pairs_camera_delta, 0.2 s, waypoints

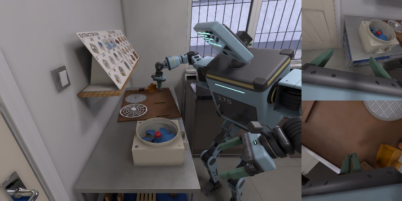R 85 -121 1468, 5 90 44, -85 -19 50, 8. L 230 186 480, -68 49 55, 36 -43 83, 110. Base. Camera 606, -6 -90 -43

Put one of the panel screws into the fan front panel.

R: position x=-12 y=+29 z=-96 rotation rx=-1.3 ry=-15.9 rz=-7.8 grip=-7 | L: position x=+0 y=+0 z=+0 rotation rx=+0.1 ry=+0.0 rz=+0.1 | base forward=+0 left=+0 turn_left=+0.0
